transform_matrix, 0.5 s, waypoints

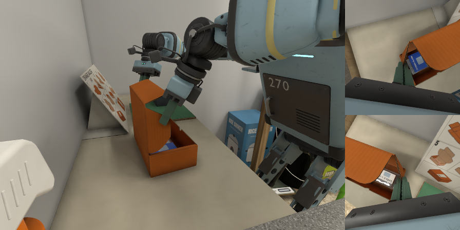R 618 -231 195, 35 29 -89, 63 -78 0, 2. L 599 72 195, 38 -23 -89, -53 -85 0, 2. Base. Camera 704 481 377, -27 -89 -38, -96 30 -1
right matrix: 0.696 0.626 0.350 0.618 0.557 -0.780 0.286 -0.231 0.452 -0.004 -0.892 0.195; gripper: 0.002
left matrix: 0.757 -0.532 0.380 0.599 -0.477 -0.847 -0.235 0.072 0.446 -0.004 -0.895 0.195; gripper: 0.002
base: 0.000 0.000 0.000

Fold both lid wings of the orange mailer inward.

right matrix: 0.890 0.091 0.447 0.609 0.081 -0.996 0.041 -0.193 0.449 0.000 -0.894 0.196; gripper: 0.000
left matrix: 0.883 0.118 0.455 0.583 0.100 -0.993 0.063 0.036 0.459 -0.010 -0.888 0.196; gripper: 0.000
